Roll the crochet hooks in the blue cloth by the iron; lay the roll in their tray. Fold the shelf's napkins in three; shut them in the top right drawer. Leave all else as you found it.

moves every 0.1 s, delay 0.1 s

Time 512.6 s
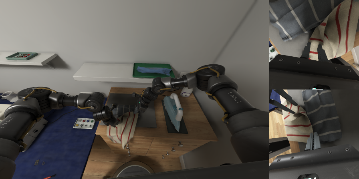C545 R499653341452587491506514599002e585563333 L465661325519596521576500435025e393577312 E495545

hold
hold
hold
L499502500500499501497
hold
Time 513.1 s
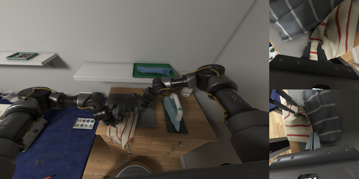C545 R499653341452587491506514599002e585563333 L465661325519596521576500435019e394577312 E495545

hold
hold
L499502501500500500497
L498502501
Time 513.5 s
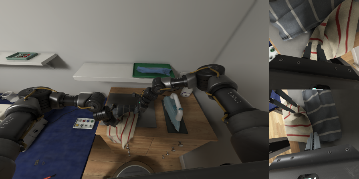C545 R499653341452587491506514599002e585563333 L465661325518596521576500435016e394577312 E495545

hold
hold
L499502501500500500495
hold
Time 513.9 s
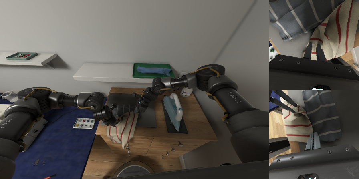C545 R499653341452587491506514599002e585563333 L465661325519596521576500435016e393577312 E495545

L498502501
L498502501500500501497
hold
hold
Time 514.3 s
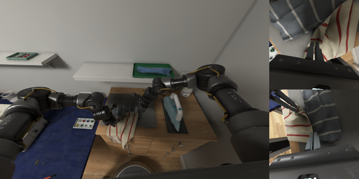C545 R499653341452587491506514599002e585563333 L465661326519596521576499435006e393577312 E495545

hold
L499502501500500500497
L498502501
L498502501500500500505
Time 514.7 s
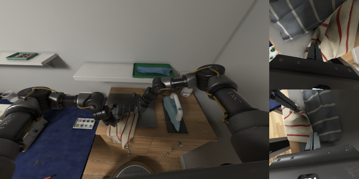C545 R499653341452587491506514599002e585563333 L465661326518596521576499435002e393577312 E495545

hold
hold
L500502500500500501497
hold
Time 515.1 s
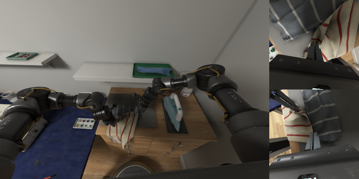C545 R499653341452587491506514599002e585563333 L464661326519596521576499435004e393577312 E495545

hold
hold
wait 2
L499502501500500500504
hold
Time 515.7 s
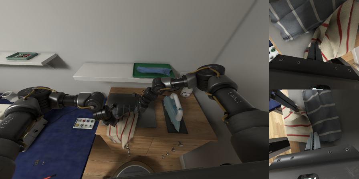C545 R499653341452587491506514599002e585563333 L465661326518596521576500435002e393577312 E495545

hold
L499502500
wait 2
L499499501500502499500
L498495501499503498500
R500500500 L498491501499504497500
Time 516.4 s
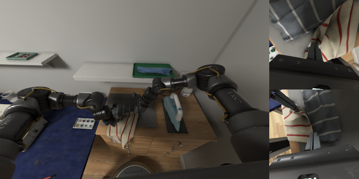C545 R499653341452587491506514599002e585563332 L464661326519596521575499434002e391576311 E495545

L498489502499505496500
L498488503498507496500
L498489503498507496500
L498490504498508495500
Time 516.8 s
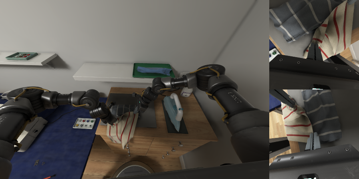C545 R499653341452587491506514599002e585563333 L463656327526595517569494428002e386574309 E495545

L497492505497509495500
L497493506496510495500
L497493507496511495500
L497493509496512495500
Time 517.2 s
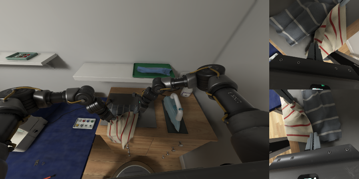C545 R499653341452587491506514599002e585563332 L463653329533594510560487421002e383572307 E495545

L496494510496512495500
L496496509496511495500
L496497509496511494500
L497497509496512495500
